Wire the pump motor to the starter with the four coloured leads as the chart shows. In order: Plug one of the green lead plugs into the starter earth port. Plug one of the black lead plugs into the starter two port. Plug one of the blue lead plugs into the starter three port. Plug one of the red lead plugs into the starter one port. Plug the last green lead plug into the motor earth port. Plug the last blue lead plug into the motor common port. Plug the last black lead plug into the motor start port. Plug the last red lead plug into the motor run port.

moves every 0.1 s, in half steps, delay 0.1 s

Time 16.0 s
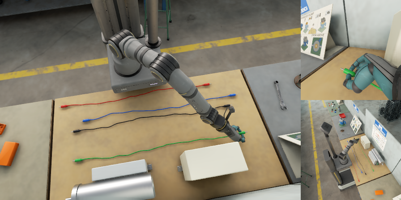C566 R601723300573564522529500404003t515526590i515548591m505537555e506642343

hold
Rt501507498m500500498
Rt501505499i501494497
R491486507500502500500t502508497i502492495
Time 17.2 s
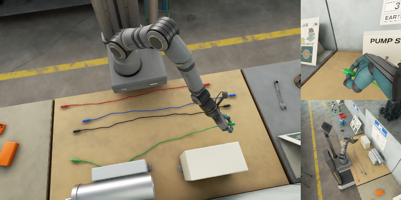C566 R580708308575566498495503400002t515528590i516547592m505538552e504618363

R431480503503548508500t504522486i505479482
R433484499503548508500
R438486498504548505500
R439490497504548505500
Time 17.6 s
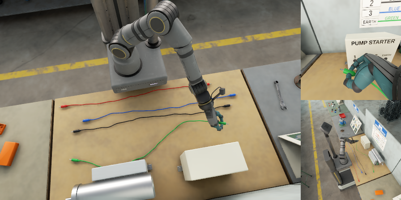C566 R570705307570569482472504404002t515528590i516547592m505538552e505614375

R441492496504548505500
R441496493505548506500
R443498492503548508500
R444500490503548508500
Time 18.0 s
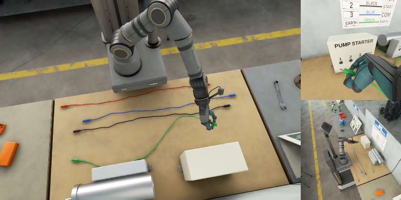C566 R560704305561571466447504415002t515528590i516547592m505538552e505613380

R445500492504548505500
R444500490504548505500t503518490i504481485e503504498
R443500489504548505500t503514493i504484489m500500499
R444500488505548506500t502510496i502488492
